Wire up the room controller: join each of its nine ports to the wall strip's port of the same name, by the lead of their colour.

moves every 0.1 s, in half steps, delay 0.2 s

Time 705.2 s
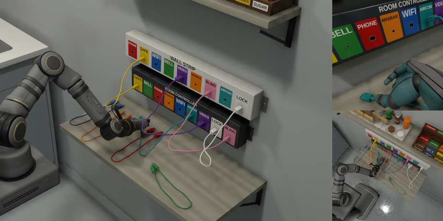C534 R484774642496547588600501504014t513521604i513558605m505537563e407697609

hold
hold
R502500508
R501504522
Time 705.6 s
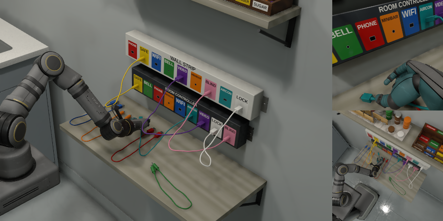C534 R484773642496547588600501504014t513521604i513558605m505537563e407697609

R499512541500498498500
R498518554
R498528556
R499536551500498500500e499536515
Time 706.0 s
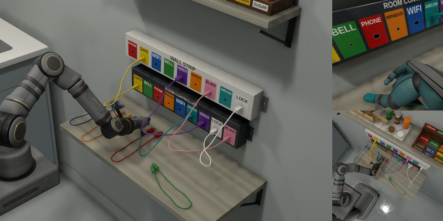C534 R484775646496547588600500505014t513521604i513558605m505537563e407698609

R500538535e501538514
R500532518
R501520506
hold
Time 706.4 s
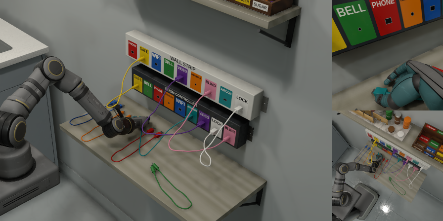C534 R484781655495547588600500506014t513521604i513558605m505537563e407703612

hold
Rt500502500i500499500
Rt500505500i500496500
hold
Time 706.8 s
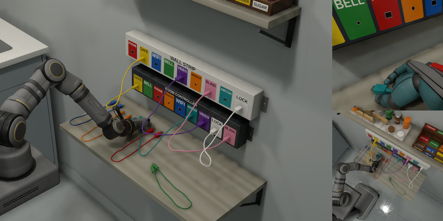C534 R484782655495547588600500506014t513521604i513558605m505537563e407706612

Rt499504500
Rt499504500i500496500
Rt499504500
Rt499504500i500496500
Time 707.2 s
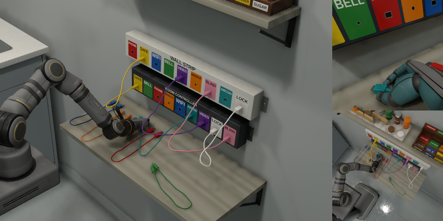C534 R484782655495547588600500506008t513525605i513555605m505537563e407706612

Rt500503499i500498499
Rt500507498i501493498m500500498
Rt501512496i502489497m500500497
Rt500509497i501492498
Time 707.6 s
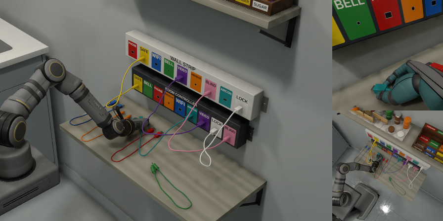C534 R484782655495547588600500506005t513527605i513553605m505537563e407705612

Rt500506498i501494498m500500497
Rt500506498
Rm500500497
hold
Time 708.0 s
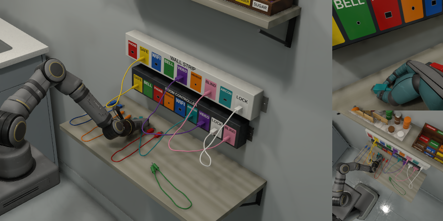C534 R484782655495547588600500506004t513528604i513552605m505537559e407706612

hold
R500490480502502500500m500500498
R500480455502504500500
R501468422504510499500
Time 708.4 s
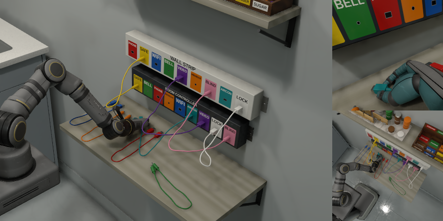C534 R484782655495547588600500506004t513528604i513552605m506537557e407706612

R503462395502514500500e499462486
R503452376502522500500e494454483
R502440372500528500500t501508498i501493498m500500498e488442476
R501418385500536500500t501510497i501491497e468420468
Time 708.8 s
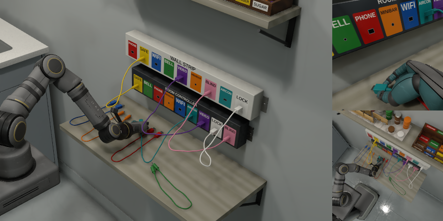C534 R484777641501546589600499499004t513528604i513552605m506537555e407701610

R497398404500544500500t501511497i501490497e443400457
R495378431498548500500t501512496i501488496e415386441
R493366452498548500500t501514496i502487496m500501499e397382423
R497360466498546502500t501514495e391396407
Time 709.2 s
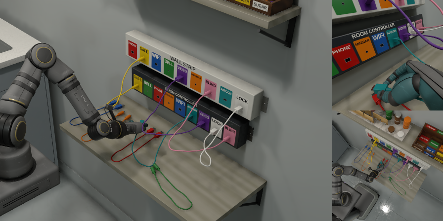C534 R485762621522546586597499476004t513528604i513552605m506537553e402688605

R502360471498546502500e394420409
R513364466499544504500i502486495e404450427
R528368459499540504500e424476451
R551384442501534504500e466486469
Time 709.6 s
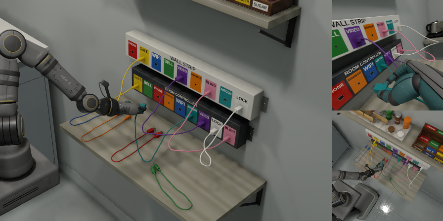C534 R486737614545547576587499450004t513529604i513552605m506538553e384669591

R571406425500530502500e511486475
R593436410498522500500e555482469
R604462405498516500500
R601478412498510500500
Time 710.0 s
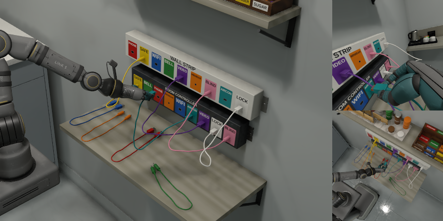C534 R495718603558549565575501433004t513529604i513552605m506538553e376664583

R595486421
R589490431
R587492442500502500500
R588494452
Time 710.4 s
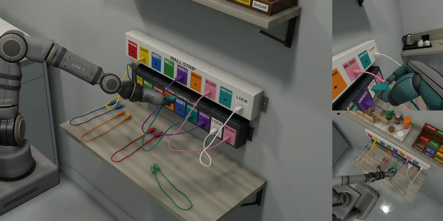C534 R513715588561550561571500429004t513529604i513552605m506538553e391662575

R592496461
R605502477
R615506493500498500500
R602510508
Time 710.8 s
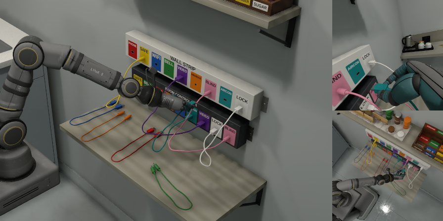C534 R529713579562550560570500429004t513529604i513552605m506538553e406664568

R577510516
R543506517
hold
Rt501509497i502490497
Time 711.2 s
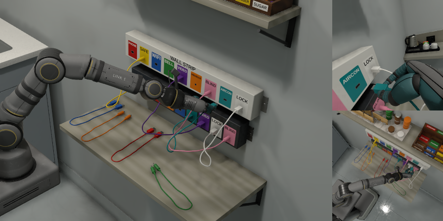C534 R545715580561550561571500429004t513529604i513552605m506538553e421671563

Rt500505498i501494498
Rm500499501
hold
hold
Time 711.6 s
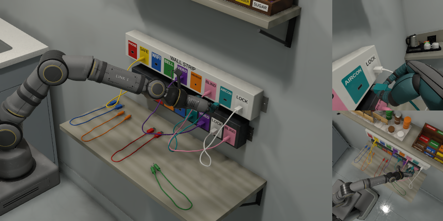C534 R547715581561550561571500429005t513528604i513552605m506538553e423673563

R498502502
hold
hold
hold
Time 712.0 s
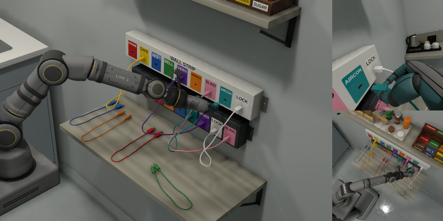C534 R546715581561550561571500429004t513528604i513552605m506537553e423673563

R502500502
R508498507498502502500
R513498513
R516498517499502504500
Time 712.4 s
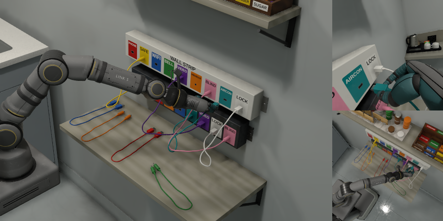C534 R547715582561550561571500429004t513528604i513552605m506537553e423673563

R518498518499502506500e519516494
R520498518497504507500e521518491
R518498518e520518496
R516498515498502502500e516516500
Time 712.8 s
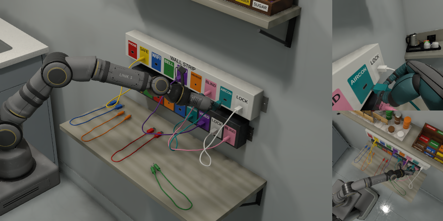C534 R549715585561553560570502428004t513528604i513552605m506537553e425675564

R513498513
R511498512500502502500
R511498512503502503500
hold
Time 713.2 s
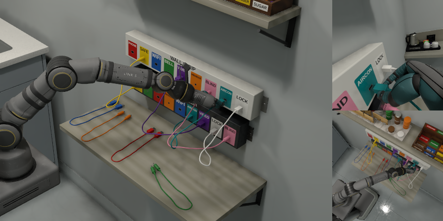C534 R552715587560554558569502427004t513528604i513552605m506537553e429678563

Rt501507498
Rt502509498i501492498
Rt502510497i501491497
Rt503511497i502489497m500501499
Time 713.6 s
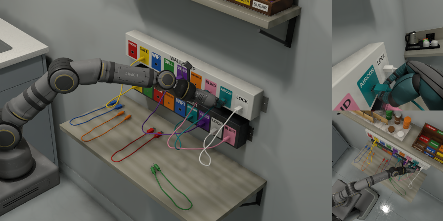C534 R553715588560555558568504427004t512528604i513552605m506537554e430679563

R503502505502500498500t503513496i502487496
R503504505510500490500
R501506506520502479500i502488496
R501510506529502473500t503512496
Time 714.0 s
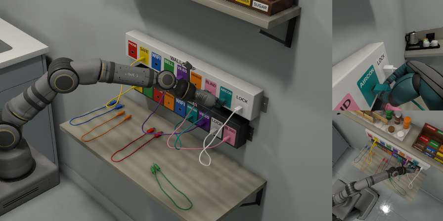C534 R553715588561554559568504426004t512529604i513552605m506538553e430679563

R501508506532502470500
R501502506532502470500i502489496
R502496508530502471500
R504492507521500477500i502489497
